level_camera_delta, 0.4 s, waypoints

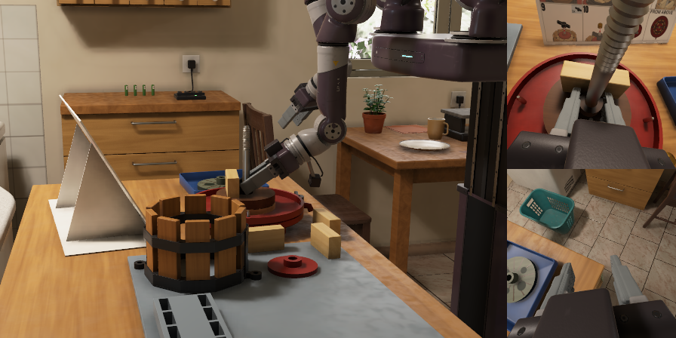R 109 302 1902, -51 73 46, 66 0 75, 54. L -12 374 1447, -82 57 -5, -6 0 100, 33. Base. Camera 465, 0 23 97, 100 -1 0

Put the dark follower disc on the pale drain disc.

R500500500500499499500 L501502500500499499513 B500500500
